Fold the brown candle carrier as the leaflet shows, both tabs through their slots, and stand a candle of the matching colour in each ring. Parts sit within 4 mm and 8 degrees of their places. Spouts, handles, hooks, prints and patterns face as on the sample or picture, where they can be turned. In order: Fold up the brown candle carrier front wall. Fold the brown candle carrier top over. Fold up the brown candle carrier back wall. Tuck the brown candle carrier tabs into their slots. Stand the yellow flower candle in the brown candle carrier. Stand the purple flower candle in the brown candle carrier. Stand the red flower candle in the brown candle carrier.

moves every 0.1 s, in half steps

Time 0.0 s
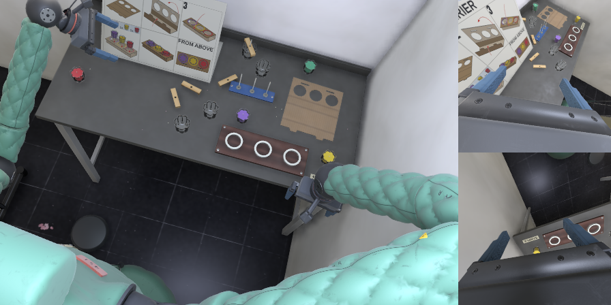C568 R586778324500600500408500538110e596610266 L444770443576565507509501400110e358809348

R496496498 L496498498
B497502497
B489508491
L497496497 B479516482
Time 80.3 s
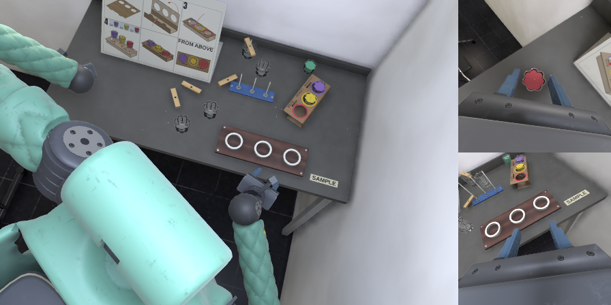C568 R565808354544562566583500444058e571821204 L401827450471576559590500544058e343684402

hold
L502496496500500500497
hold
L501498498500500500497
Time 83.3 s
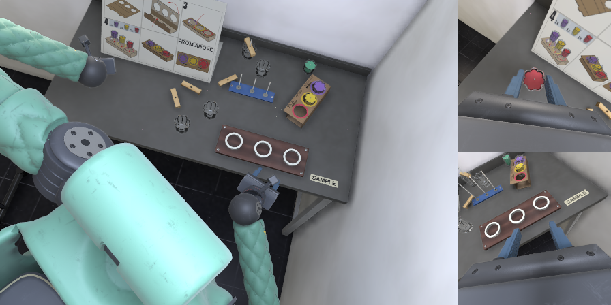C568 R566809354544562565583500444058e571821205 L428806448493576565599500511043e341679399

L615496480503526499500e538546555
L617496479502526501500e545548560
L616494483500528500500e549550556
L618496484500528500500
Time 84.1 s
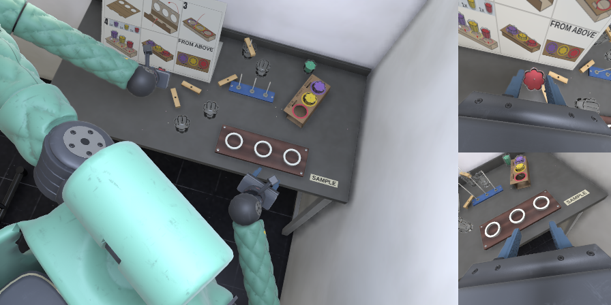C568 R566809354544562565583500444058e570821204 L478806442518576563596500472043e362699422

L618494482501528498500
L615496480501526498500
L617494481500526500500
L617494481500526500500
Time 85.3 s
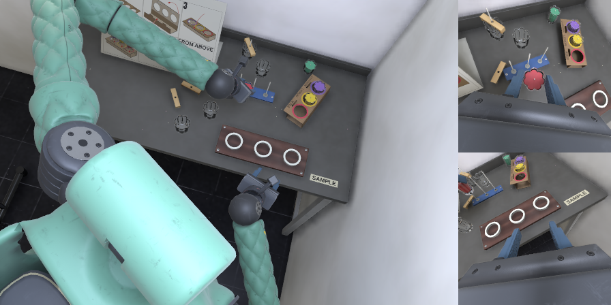C568 R566809354544562565583500444058e570821205 L553806432551575541563500423043e412721445

L613496479500526500500e598508521
L613494479501526498500
L616494478501528498500
L613496479500528500500
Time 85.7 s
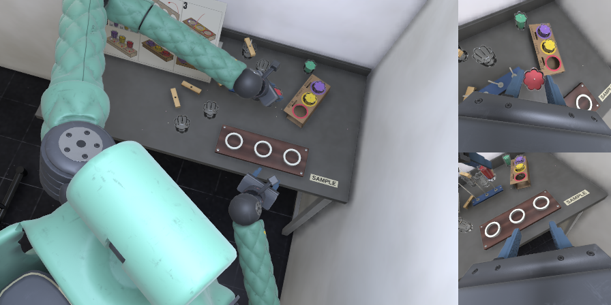C568 R566809354544562565583500444058e570821205 L577806428558575531547500412043e433723449

L610494480500526500500
L603496481500524500500
L587502483500522500500
L556520488501514498500
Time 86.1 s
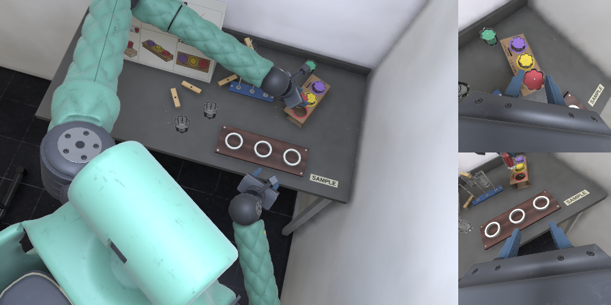C568 R566809354544562565583500444058e570822205 L599807425562576520530500405043e451723450

L526534492501506498500
L504538495
L500528496
L499514497
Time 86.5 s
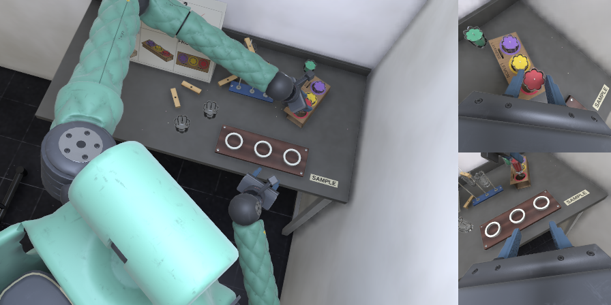C568 R565808354544562566583500444058e570822205 L603814424563575518528500404043e455727448

hold
hold
hold
L496502498
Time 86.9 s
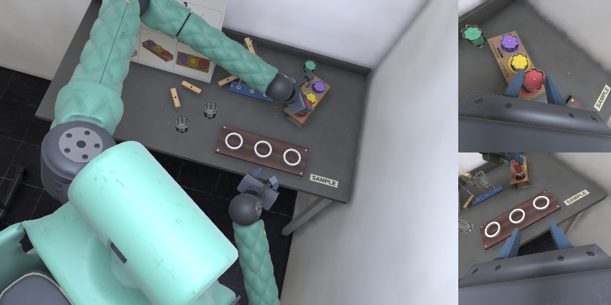C568 R566809354544562566583500444058e570822205 L603815424563575518528500404043e455728448

L496512500
L496524498
L499532497
L499534497
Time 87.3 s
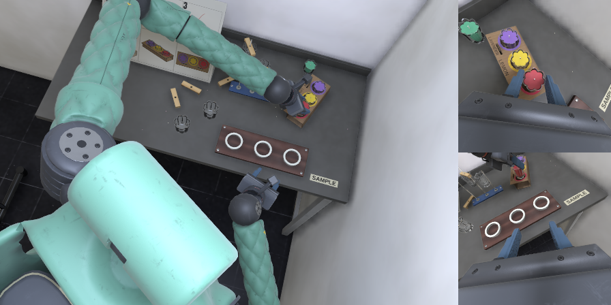C568 R565809354544562566583500444058e570822205 L602820424563575518528500404043e456730448

L499530497
L499522497
L499514497500500500509
hold
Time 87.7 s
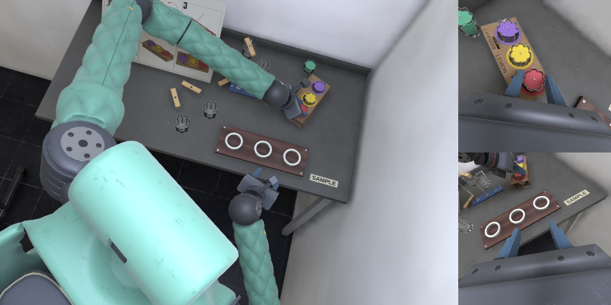C568 R566809354544562566583500444058e570822205 L602825424563575518528500404043e456733447

hold
hold
hold
hold
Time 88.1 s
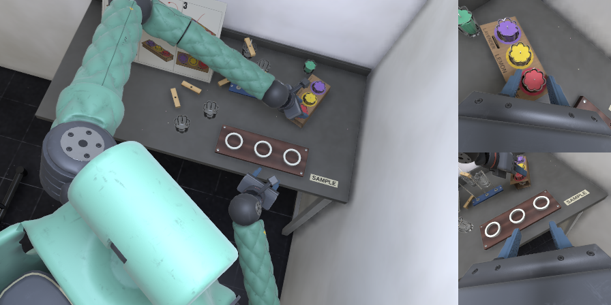C568 R565809354544562566583500444058e570822205 L602826424563575518528499404052e456733447

hold
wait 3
L499484497
L499468497
L497446497
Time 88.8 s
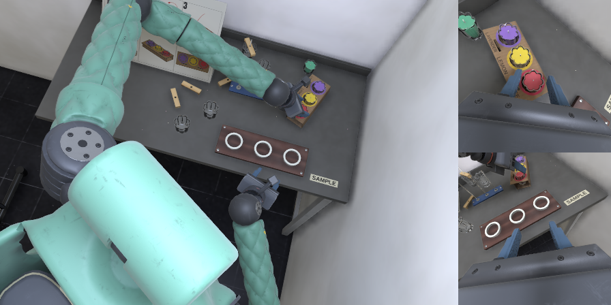C568 R566809354544562566583500444058e570822205 L602822424564575518528499404052e456732447

L492430494502500501528
L480410491
L470402488
L466406489
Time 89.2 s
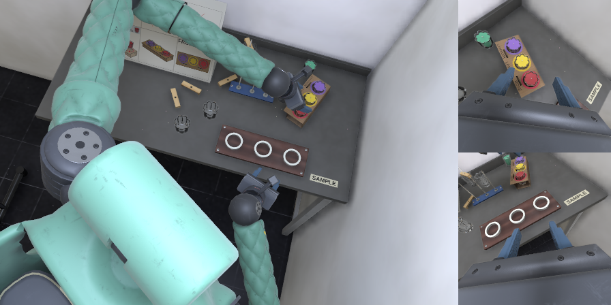C568 R565809354544562566583500444058e570822205 L597804423563575519528500404080e450723450

L466416487
L474436490
L485458493
L494480495
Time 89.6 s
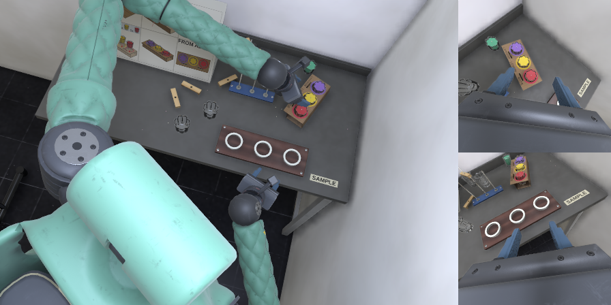C568 R565808354544562566583500444058e570822205 L593792422563575518528500404080e444716451

hold
hold
hold
hold
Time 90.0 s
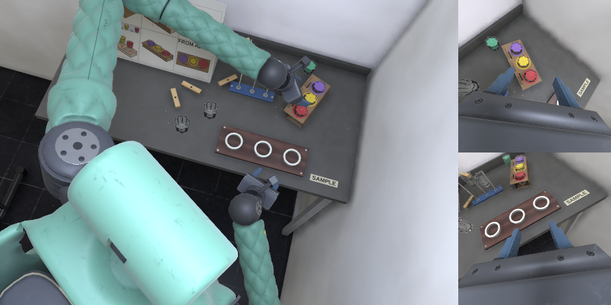C568 R566809354544562566583500444058e570822205 L593792422563575518528500404080e444716451

hold
hold
hold
hold
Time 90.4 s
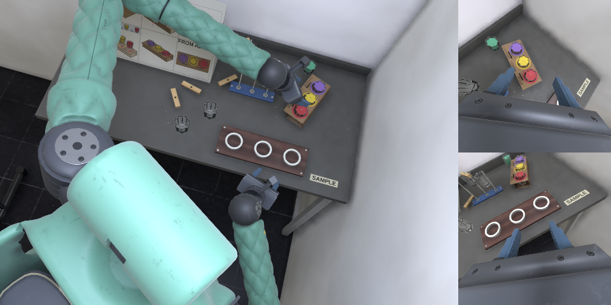C568 R565809354544562566583500444058e570822205 L593792422563575518528500404080e444716451

done
